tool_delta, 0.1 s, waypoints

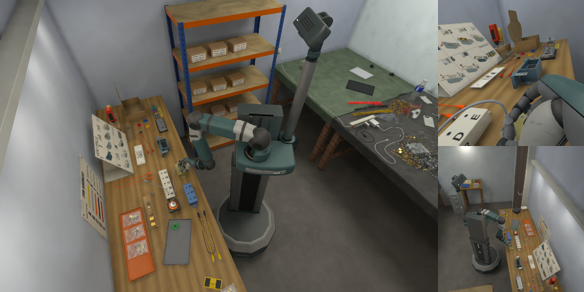R -276 1255 911, -76 57 -32, -43 -6 90, 2, tips 18 34 106, 18 57 108, 7 45 62. Base. Camera 1311, 0 75 67, 100 0 0

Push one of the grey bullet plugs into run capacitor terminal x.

R498501502500500500498t501506496i501494497m500500500 B500500500
